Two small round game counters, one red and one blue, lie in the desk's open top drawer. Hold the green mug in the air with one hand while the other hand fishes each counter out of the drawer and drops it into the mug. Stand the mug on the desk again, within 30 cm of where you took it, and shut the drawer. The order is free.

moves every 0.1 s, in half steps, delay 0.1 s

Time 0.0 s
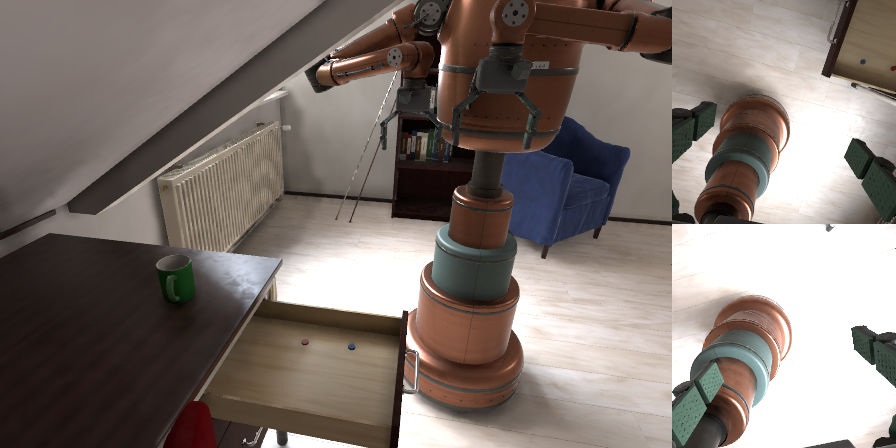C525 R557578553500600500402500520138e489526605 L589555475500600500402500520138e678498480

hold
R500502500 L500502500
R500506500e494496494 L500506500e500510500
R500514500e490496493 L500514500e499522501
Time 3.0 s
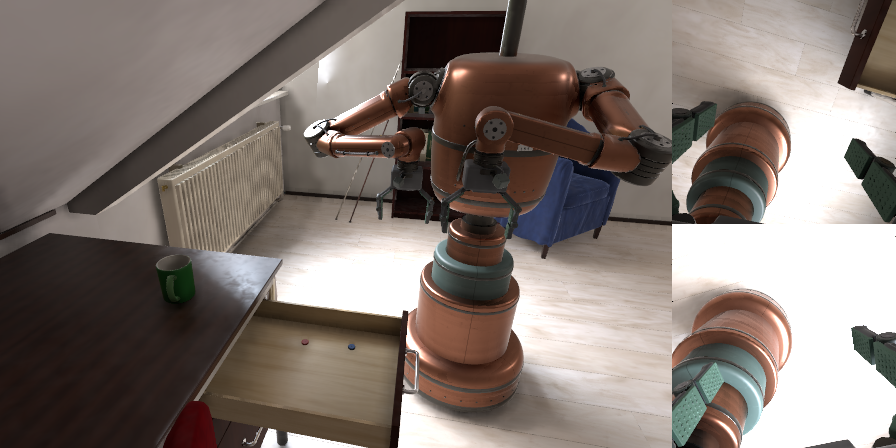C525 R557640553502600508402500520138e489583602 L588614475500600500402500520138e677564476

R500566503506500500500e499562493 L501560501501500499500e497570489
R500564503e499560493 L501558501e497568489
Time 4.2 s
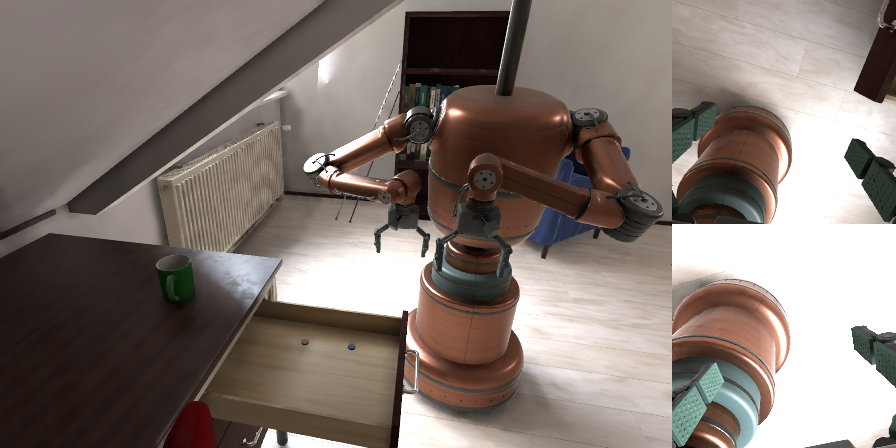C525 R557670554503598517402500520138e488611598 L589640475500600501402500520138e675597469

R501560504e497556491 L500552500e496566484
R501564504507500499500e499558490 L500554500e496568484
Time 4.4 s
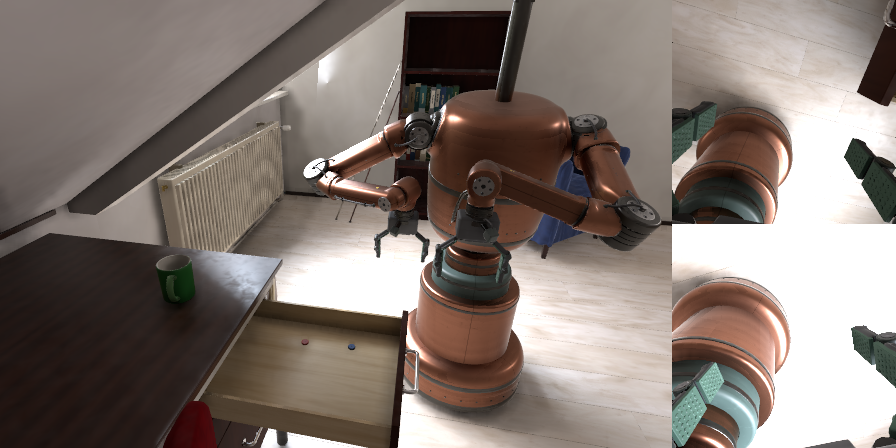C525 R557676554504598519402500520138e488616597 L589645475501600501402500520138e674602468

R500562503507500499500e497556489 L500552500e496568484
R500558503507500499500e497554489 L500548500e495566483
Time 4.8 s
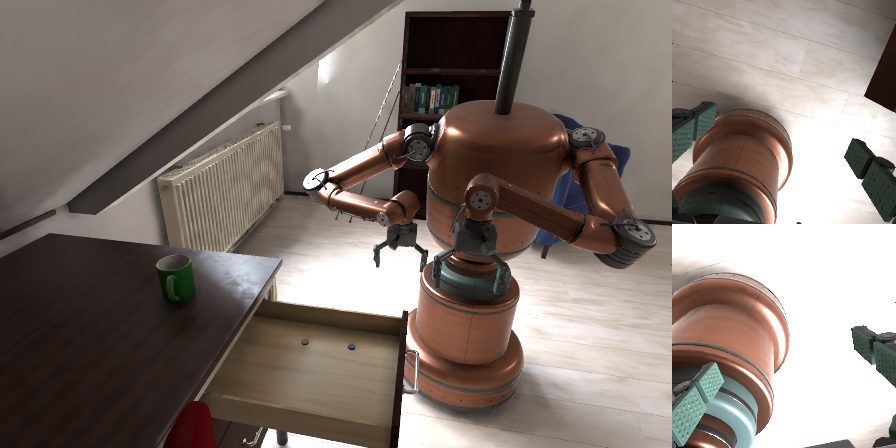C525 R557685555505597522402500520138e488625595 L589653475500600501402500520138e673613465

R503528503e497532491 L501522501499500501500e494540489
R501518501e497520494 L500514500e496524493
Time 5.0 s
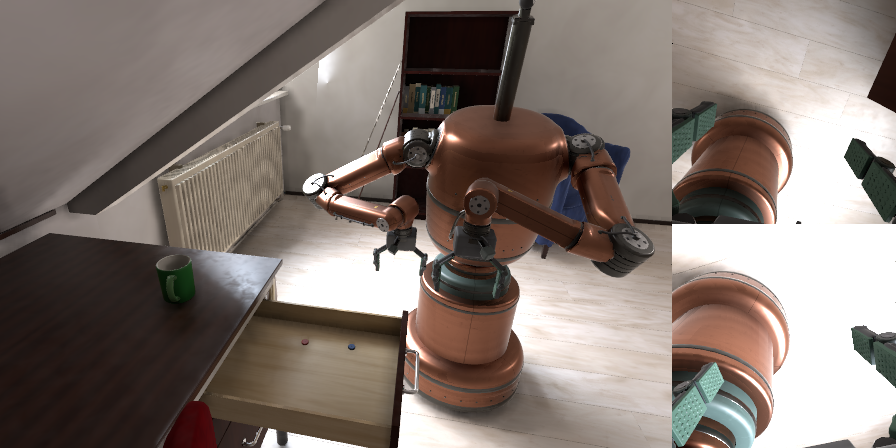C525 R557687555505597523402500520138e487628594 L589655475500600500402500520138e673617464

Le499512499
L500504500
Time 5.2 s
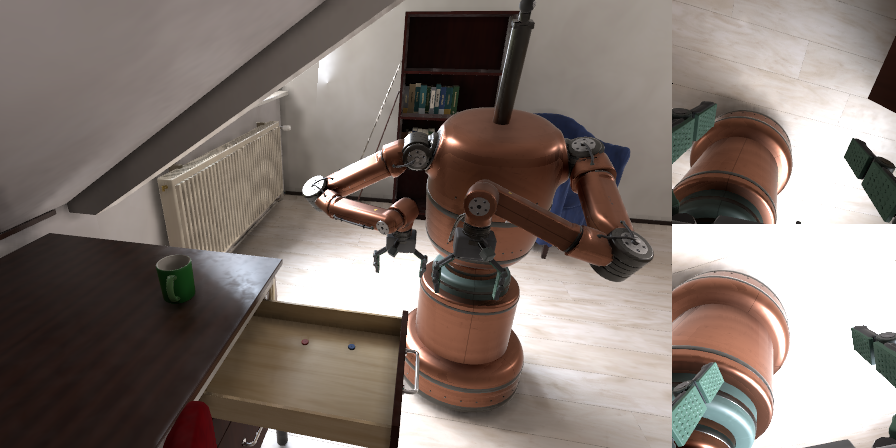C525 R557688555505597523402500520138e487629594 L589655475500600500402500520138e673618464

hold
hold
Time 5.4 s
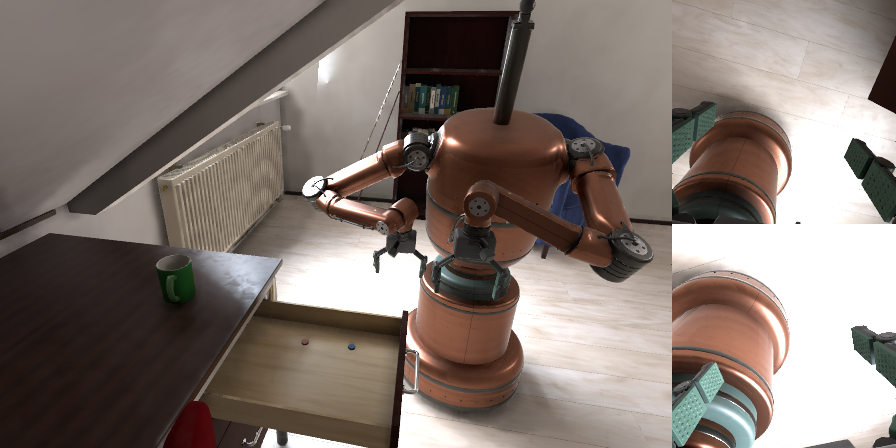C525 R557688555505597523402500520138e487629594 L589655475500600500402500520138e673618464

R478492486496502504500 L477496497499508501460e487476493
R451480467489506508500 L453490490496518504460e473446484
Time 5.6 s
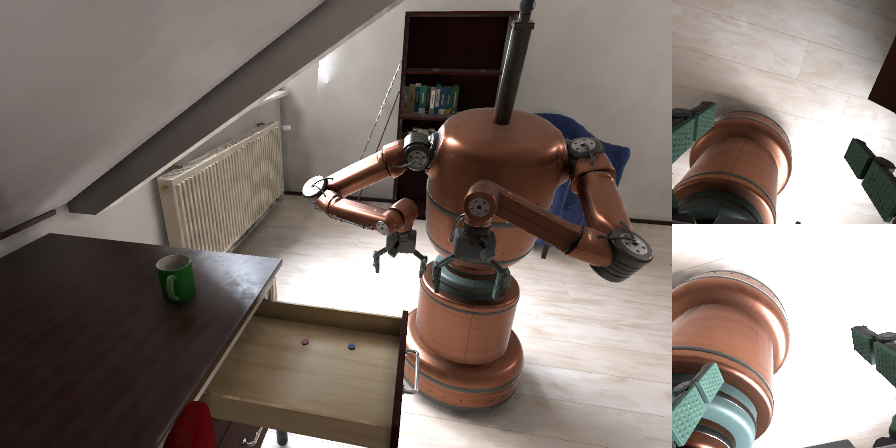C525 R556687554504597522402499521138e487628594 L587655475499600500402500522136e673618464

R421464445480508511500 L422480484493530507460e456404476
R407452431474510514500 L404476479490538510460e446384477
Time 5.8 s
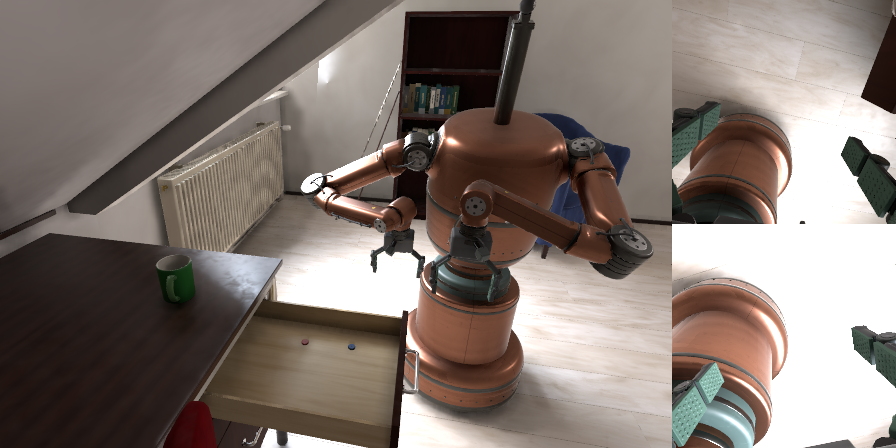C525 R549684549502599517403498523138e484623595 L581654474498600498405499530121e669611462

R402442423470510515500e463384519 L394474475489542511460e438396488
R402438417469510517500 L390472473489544511460
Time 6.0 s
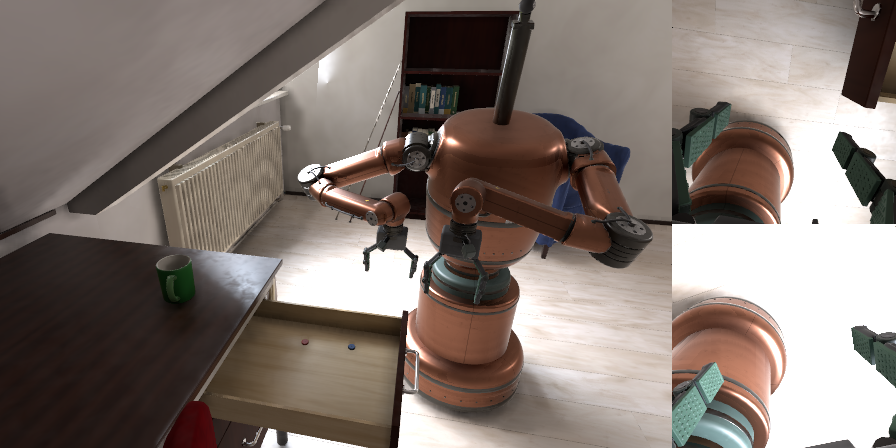C525 R541680543498600509404496527138e481614597 L572651472495600495409497541103e664602460

R403434416470510518500 L387472473489546511460
R405432414470512518500 L387472473487546513460
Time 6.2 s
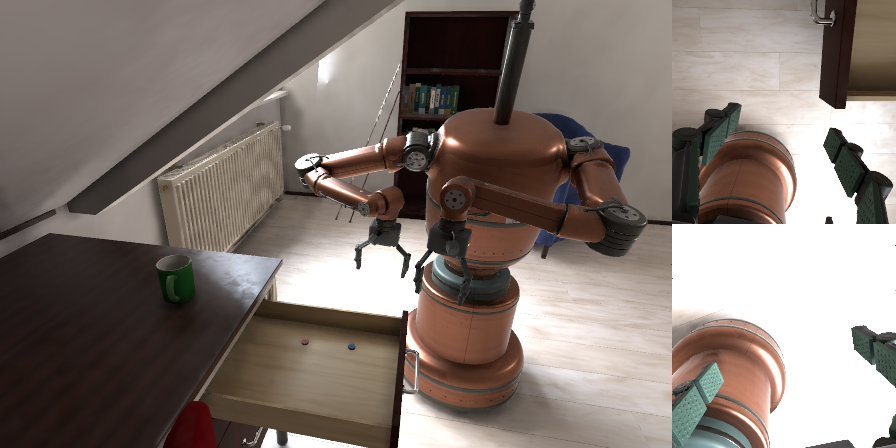C525 R535676538494600503404494529138e479605599 L565650470492600494413497550089e658597461

R405430414470512518500e494442525 L387472473487546513460
R403428416467512518500 L387472473487546513461
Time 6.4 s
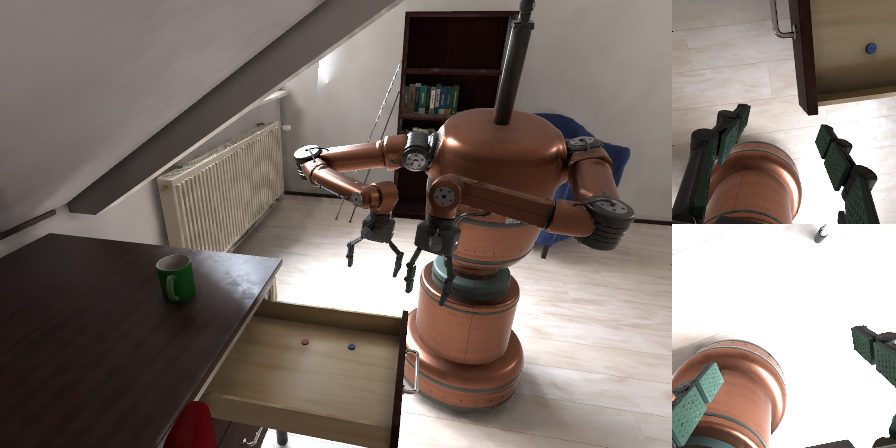C525 R526669529488599493406491534138e478599600 L554647467487599491422496563066e652595463

R403428418467512518500 L386472475487546513500
R402426423469512519500 L386472475487546513500
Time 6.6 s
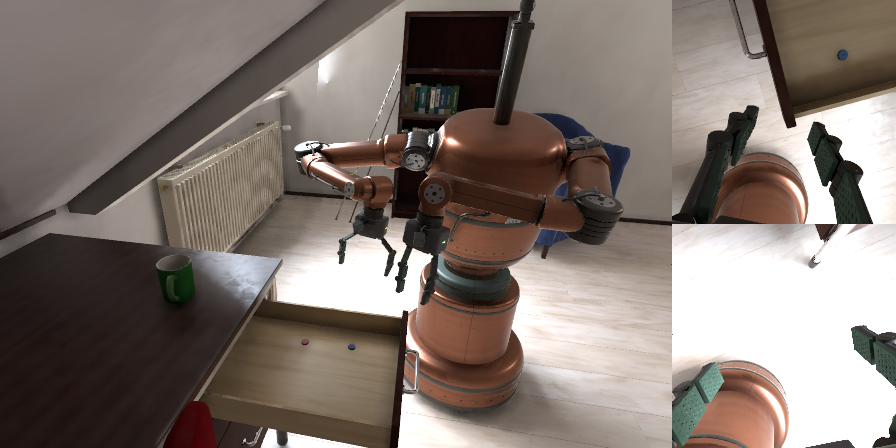C525 R520664524485598486407491537138e479596603 L547645466484598490429496570053e646592465

R400426424470512518500 L387472476487544513500
R398426427470510518500 L387472473487544513500
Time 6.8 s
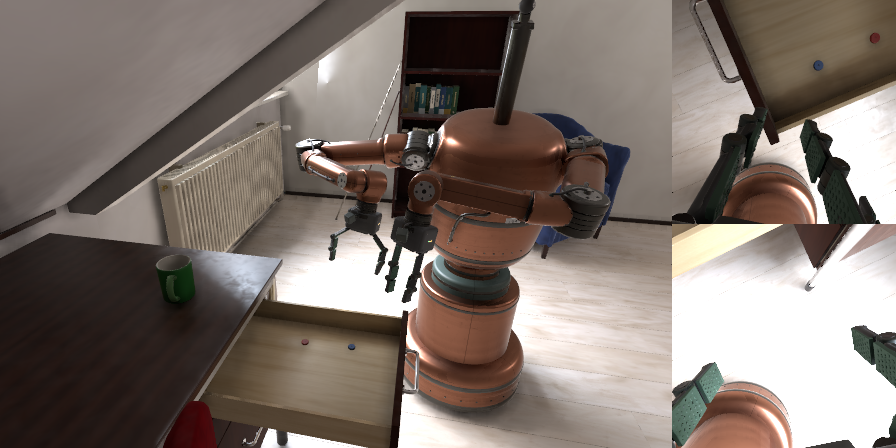C525 R510657516478595477410489541138e479595605 L536643463479597490441496581041e640590468

R395426430470510518500 L387472473487544513500
R392426435469512519500 L389472475487544513500
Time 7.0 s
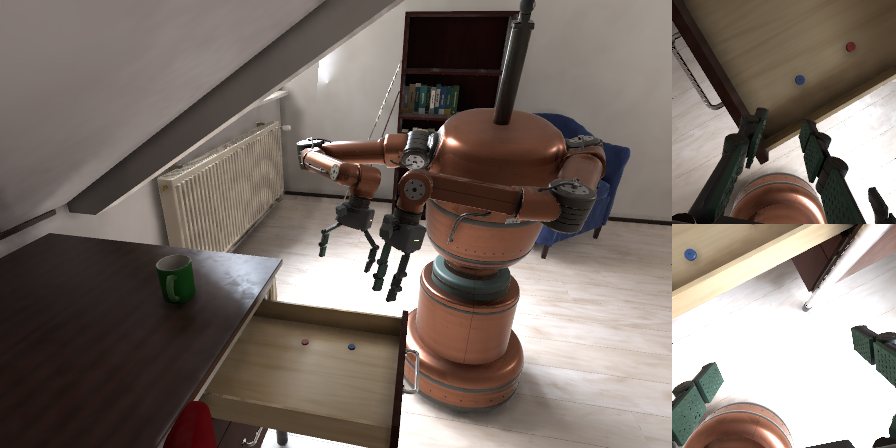C525 R504652512475593472411489544138e480596607 L529641462476597489449497586041e634588472

R389428438469512519500 L400474478489540511500
R387430442467512518500 L418480482490534510500
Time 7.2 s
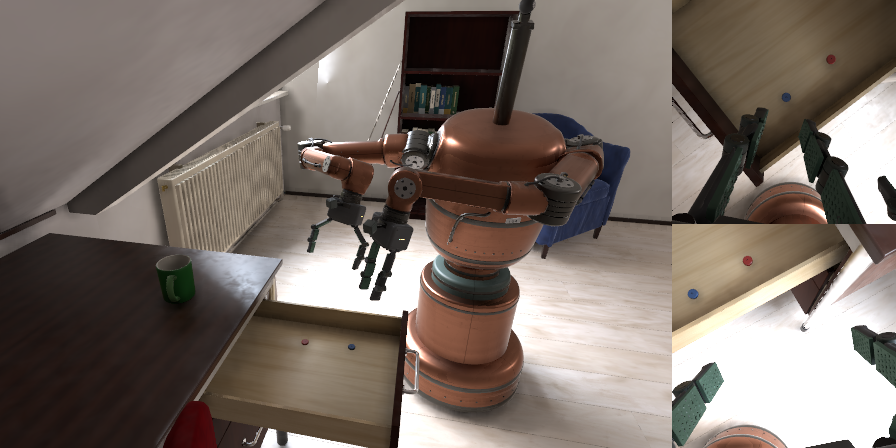C525 R495646507469588465413488548138e480597609 L520639460472596490459498591041e627585477

R383432446467512518500e512530524 L446486488493522507500
R379436451469512519500e513534519 L472494494494512506500
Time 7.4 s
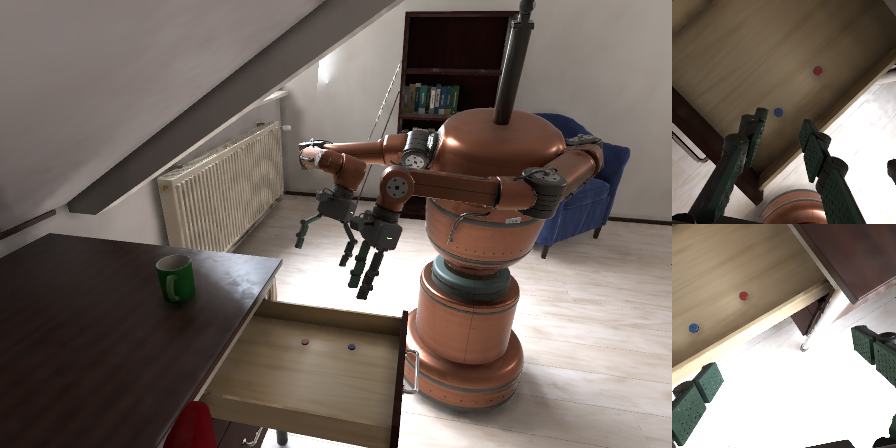C525 R483640501463582457416489553138e481598611 L514637459469595490468500595041e622584481

R376440453469512519500
R373444456470512518500
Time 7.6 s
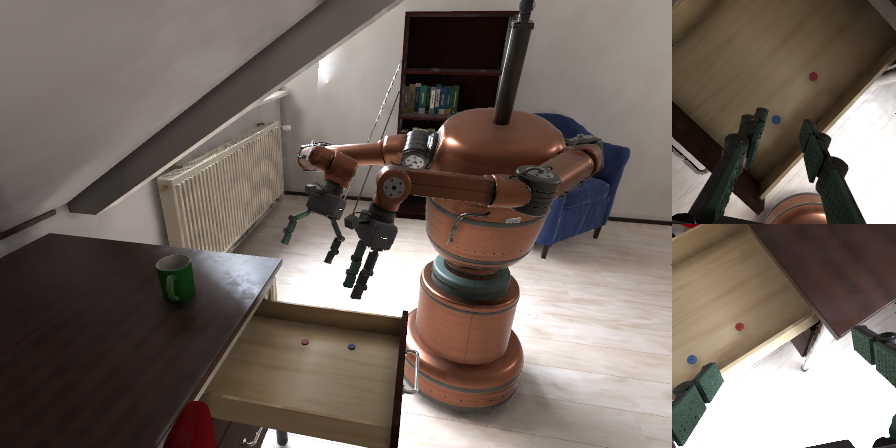C525 R473635497457576452418489556138e482601612 L513637458468594489469500595041e622584482

R370448456469512519500
R369454458469512519500
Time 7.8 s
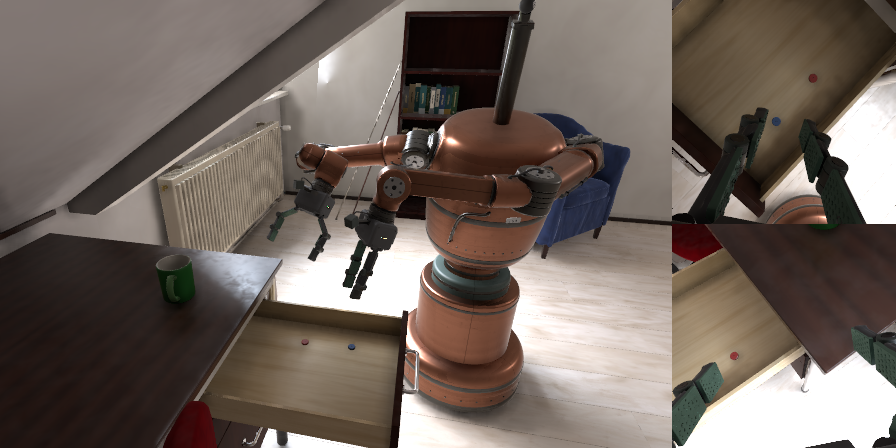C525 R465632495453572449420490559138e483603613 L513637458468594489469500595041e622584482

R366462458469512519500
R366470458467512518500e507538493
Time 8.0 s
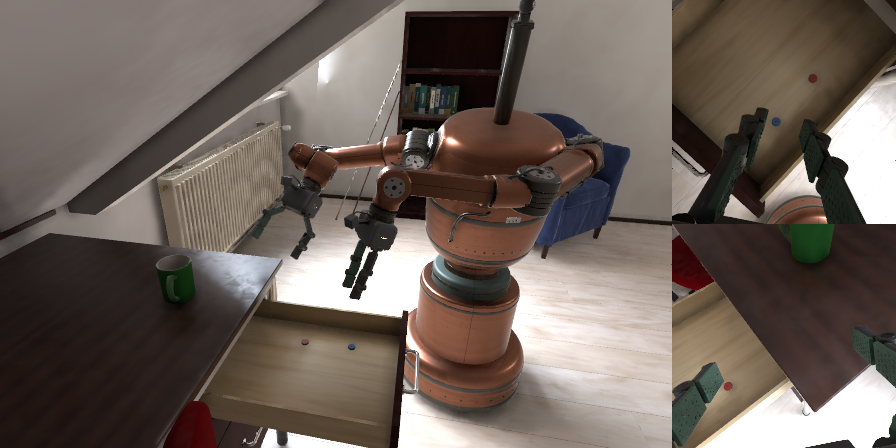C525 R451627490447563444423491563138e483605613 L513637458468594489469500595041e622584482

R365482453469512517500e504544482
R366492449467512518500e503548472
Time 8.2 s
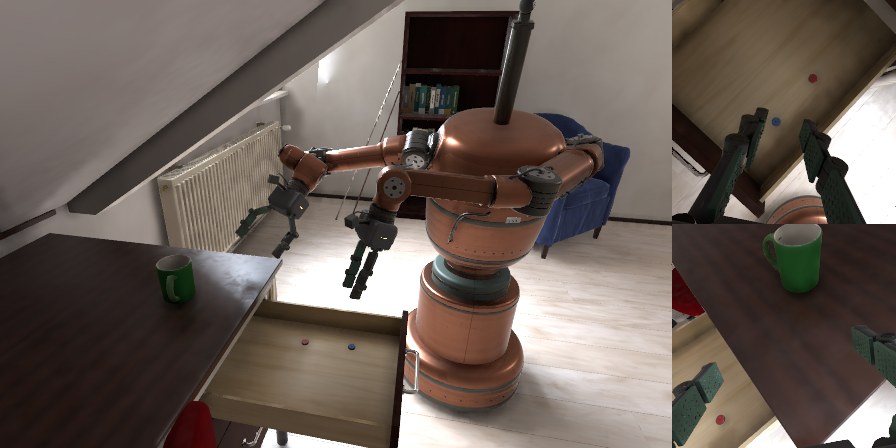C525 R440626487442556440425494566138e484608612 L513637458468594489469500595041e622584482

R370502442469512519500e502550459 Le501494499
R378512435469510519500e502556448
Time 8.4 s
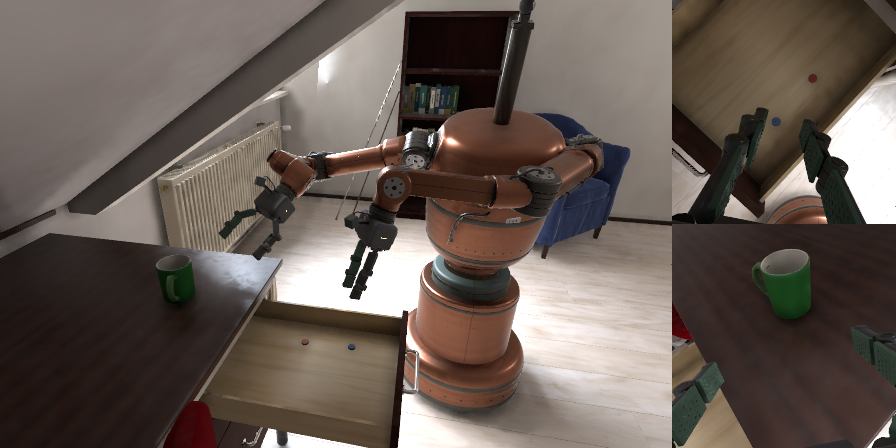C525 R429626482438548438428496569138e484611609 L513637458468594489469500595041e622584481

R395518435472510517500e503558441
R416524440477508514500e505556442
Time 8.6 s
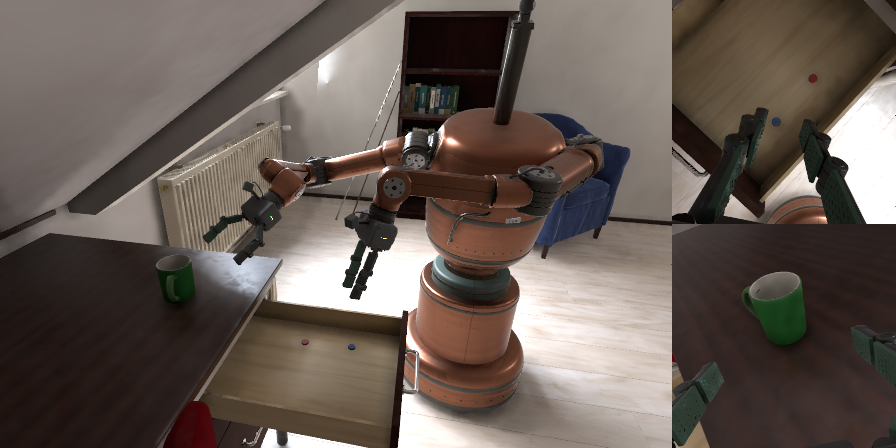C525 R422627478435541437430497571138e484616604 L513637458468594489469500595041e622583481

R450520457484504510500
R479510476491502506500
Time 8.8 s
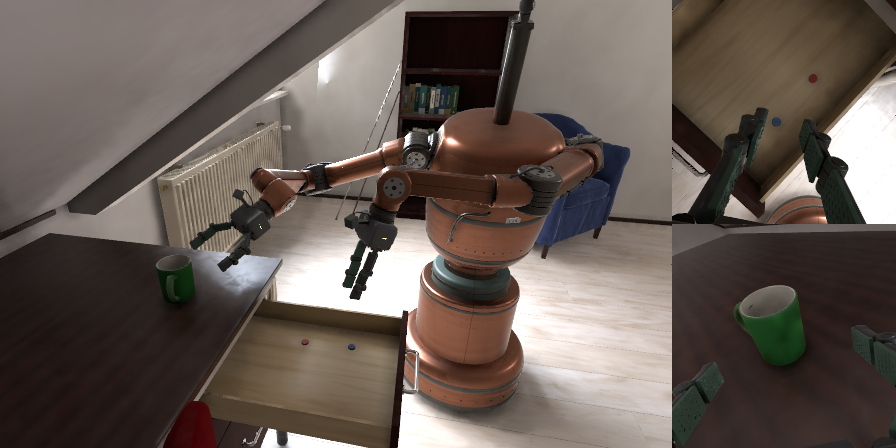C525 R415630474432535436431499572138e484619600 L513638458468594489469500595041e622583481

hold
R503498497
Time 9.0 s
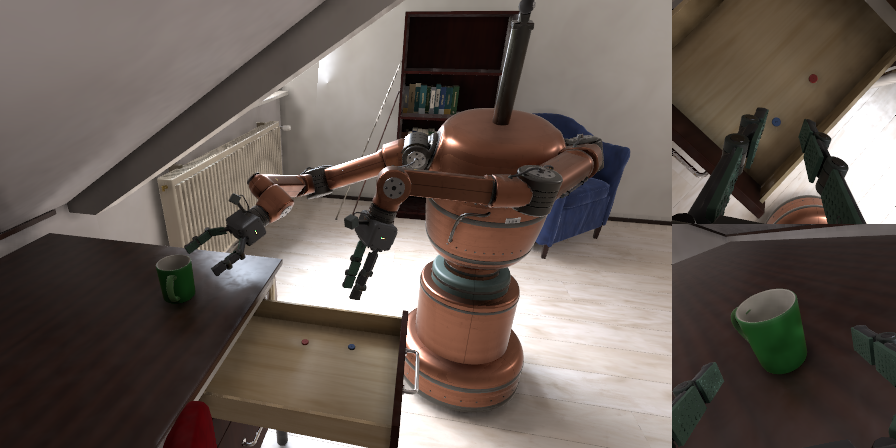C525 R415629473432534436431500573138e484621599 L513637458468594489469500595041e622583481

hold
hold
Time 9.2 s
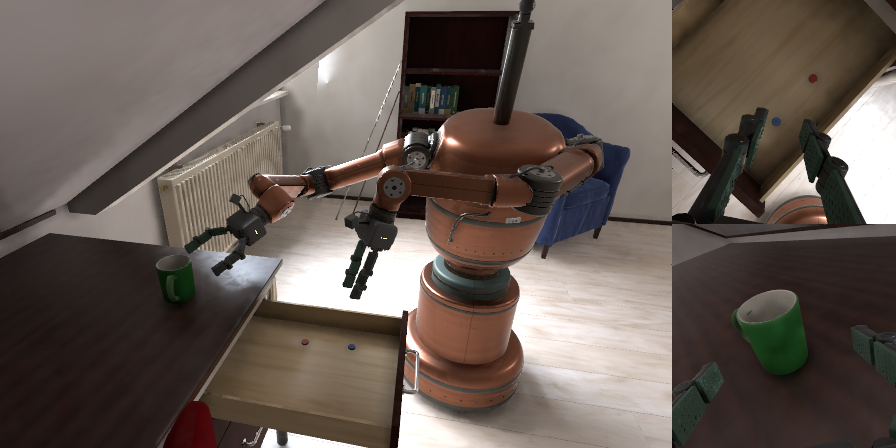C525 R415630473432534436431500573138e484621599 L513637458468594489469500595041e622583481

R490502487500500500487
R478506471
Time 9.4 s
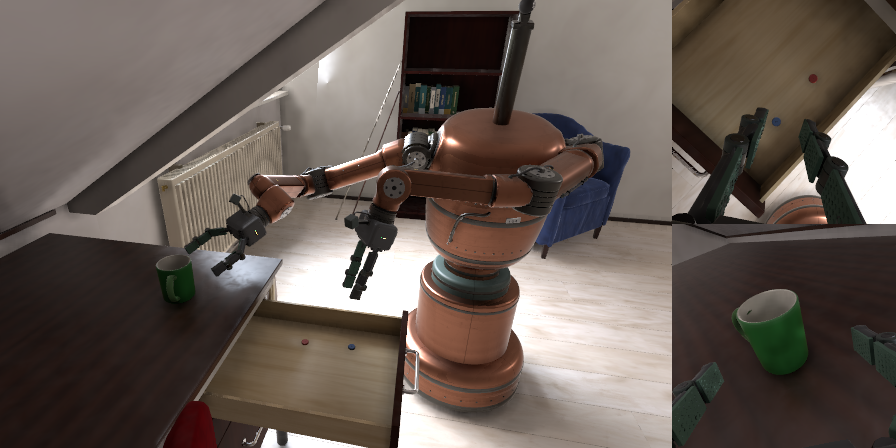C525 R415630472432534436431500573134e484621599 L513637458468594489469500595041e622583481

R461512449
R451514436500500500480
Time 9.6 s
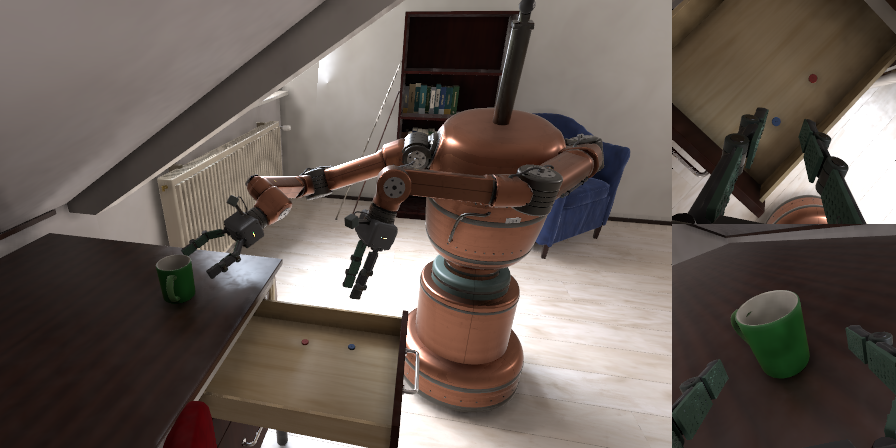C525 R412631469432534436431500573125e483620595 L513637458468594489469500595041e622583481

R451514436e489498426
R458510449
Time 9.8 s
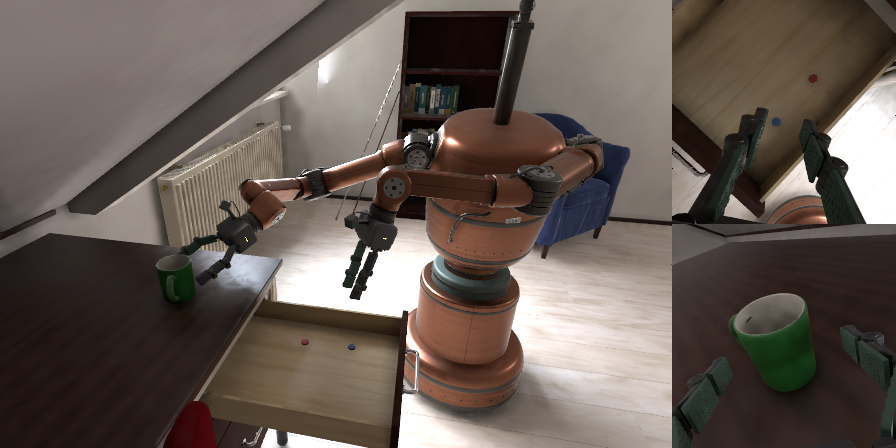C525 R407632463432535436431500573111e482619589 L513637458468594489469500595041e622583481

R473506467
hold
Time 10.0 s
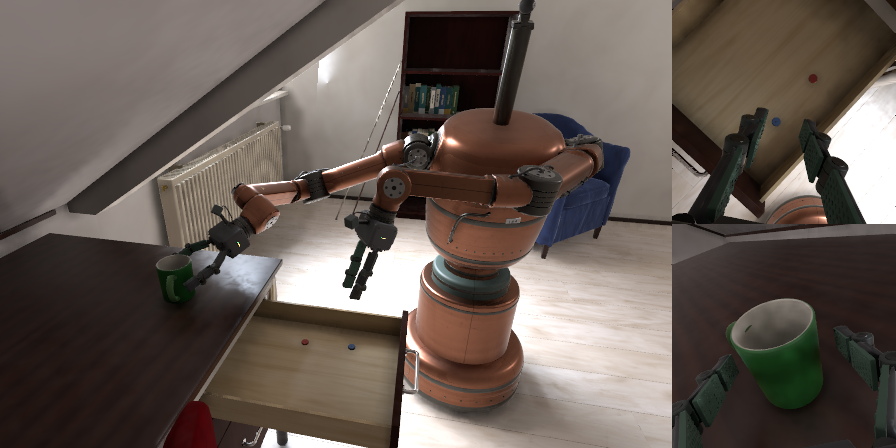C525 R404633460432535436431500573110e481619584 L513637458468594489469500595041e622583481

hold
R501498499499500501460
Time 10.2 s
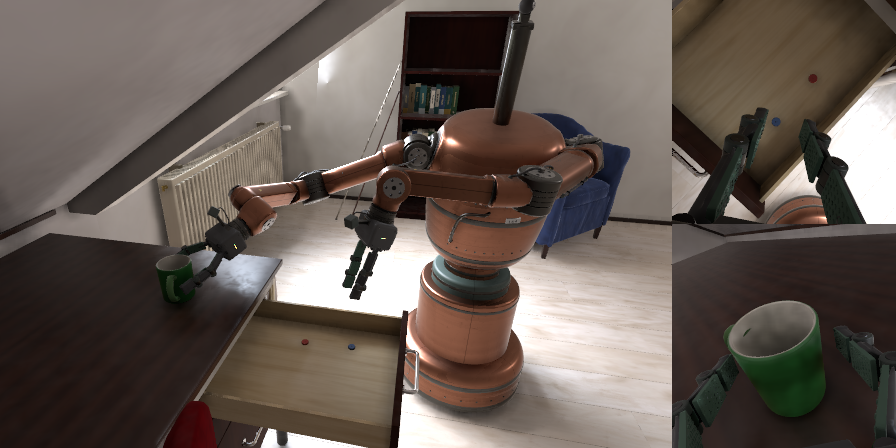C525 R404633460432535436431500573110e481619583 L513637458468594489469500595041e622583481

R501498499500500500460
R501498499500500500460
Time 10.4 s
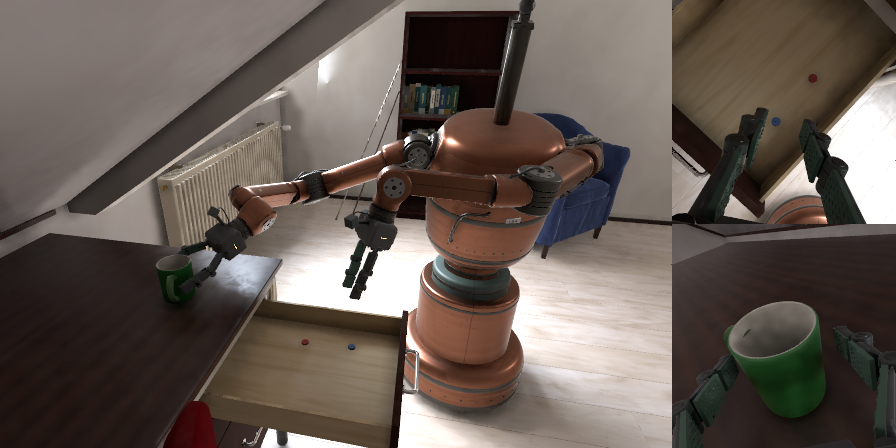C525 R404633459432534436431500573100e481620583 L513637458468594489469500595041e622583481

R501498501500500500464
R501498501
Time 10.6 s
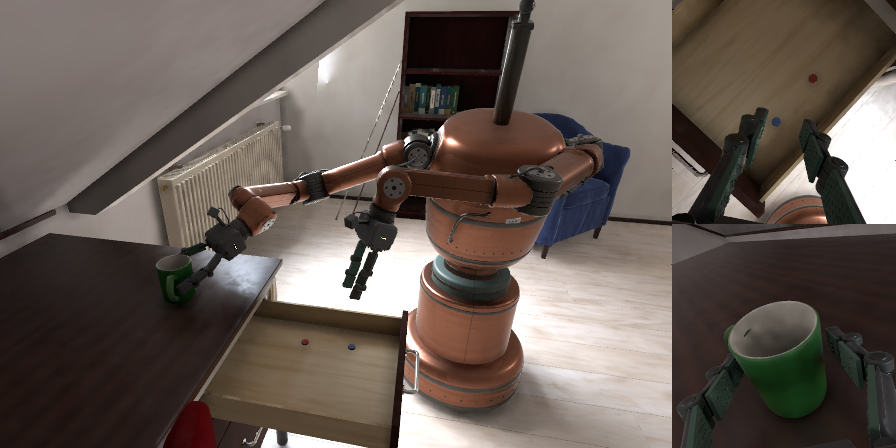C525 R404633459432535436431500573087e481619583 L513637458468594489469500595041e622583481

R501498501
hold
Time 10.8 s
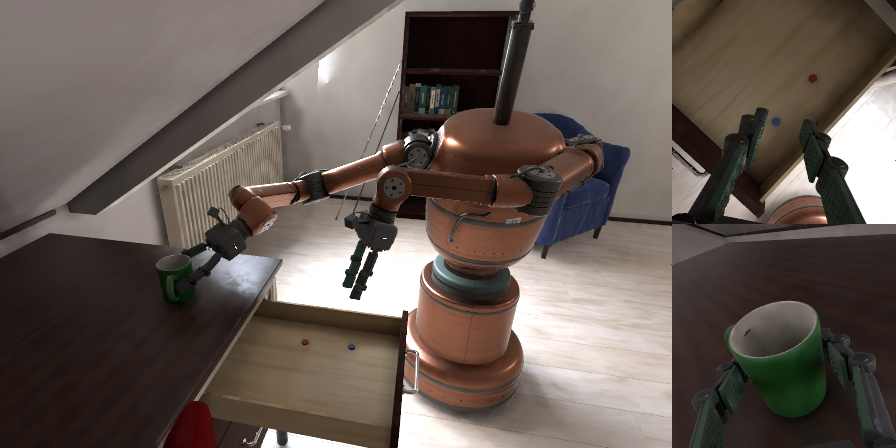C525 R404633460432534436431500573077e481619583 L513637458468594489469500595041e622583481

hold
hold
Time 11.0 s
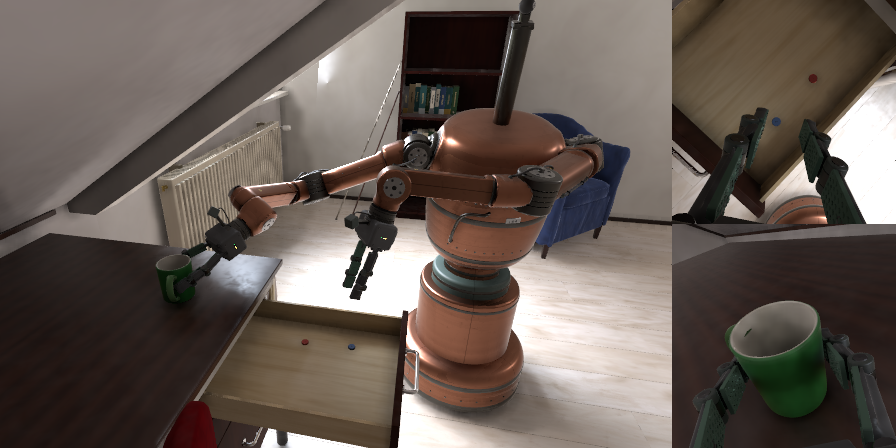C525 R404633460432534436431500573076e481619583 L513637458468594489469500595041e622583481

hold
hold
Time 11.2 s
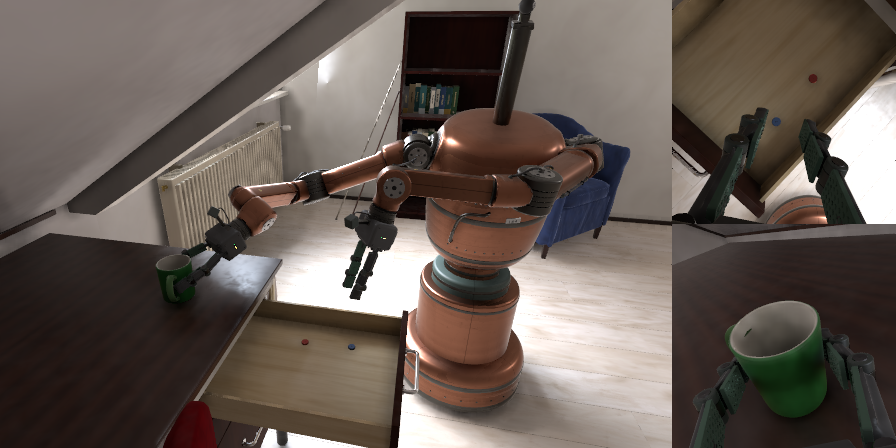C525 R404633460432534435431500573076e481619583 L513637458468594489469500595041e622583481

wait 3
R501496501
hold
hold
R524480493500494500500 L507498496501500501500
R551462486500488500500 L511496494
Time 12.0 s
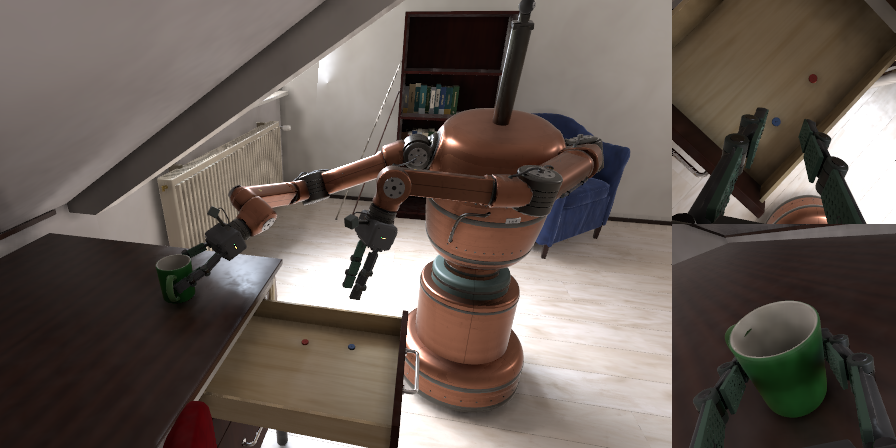C525 R404633460432534436431500573076e481619584 L513637458468594489469500595041e622583481

R584442477500480500500e493472521 L513496493
R606430471500474500500e491470523
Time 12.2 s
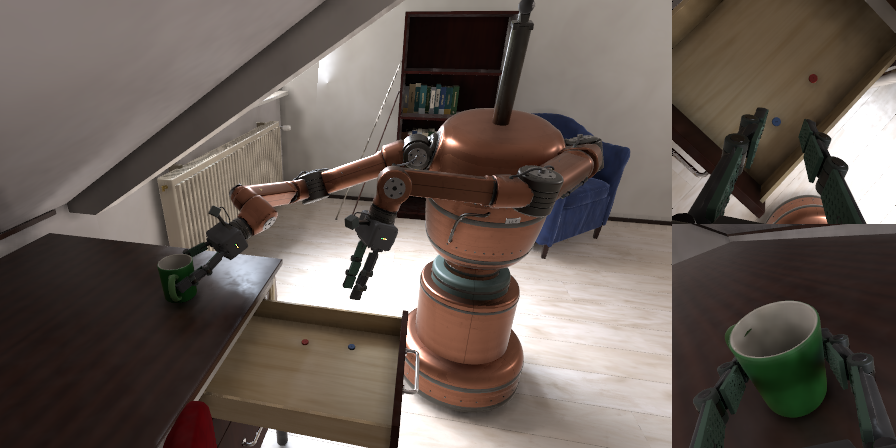C525 R408631458434535433429500570076e481617585 L514637458468594490469500595041e624584480

R619430467500470500500
R626432466500470500500
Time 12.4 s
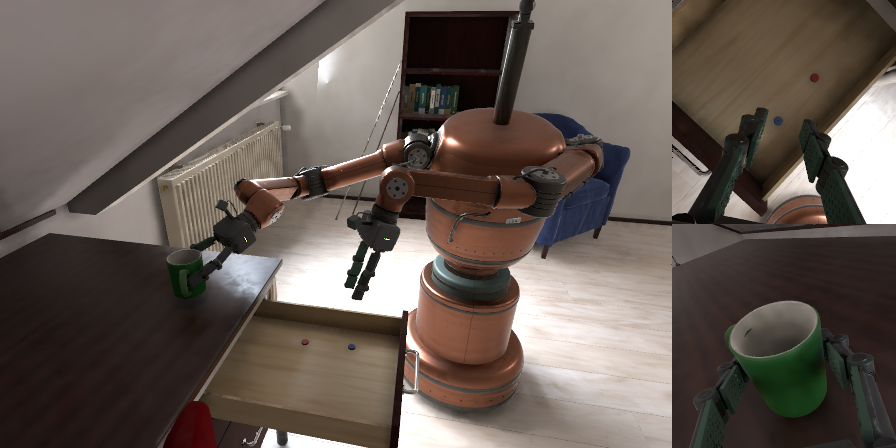C525 R417625456439535429424500565076e480615587 L514637457467594490469500595041e624584480

R629436463500470500500
R630434465499470501500e491468506
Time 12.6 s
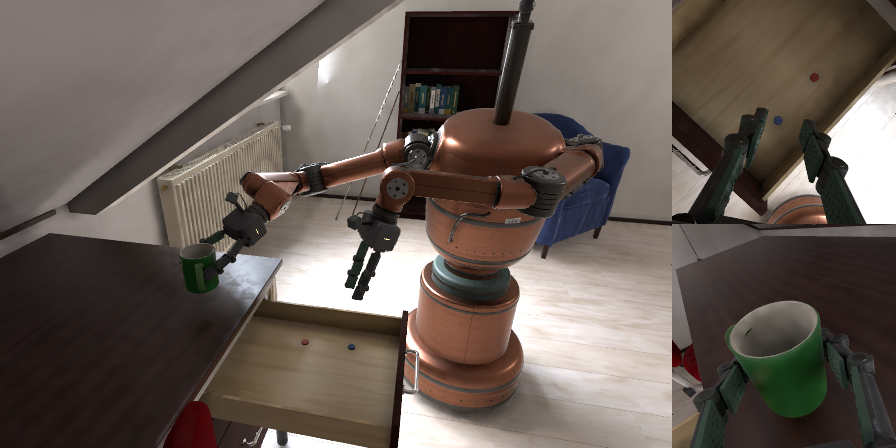C525 R427620453445535424419499559076e479612588 L514637457468594490469499595041e624584480

R630436465500470500500e492468500 L501498501
R630438465500468500500e493472496
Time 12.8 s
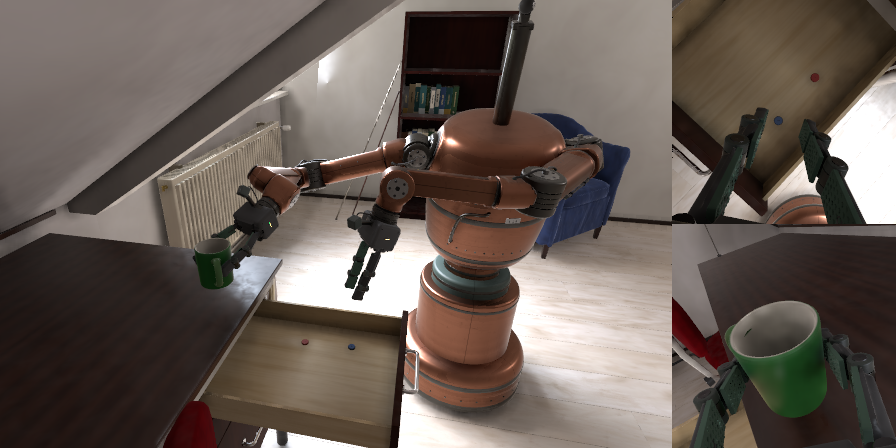C525 R440614450453535419413499550076e478609588 L514637457467594490469499595041e624584480

R630436465499468499500
R629436466499470499500
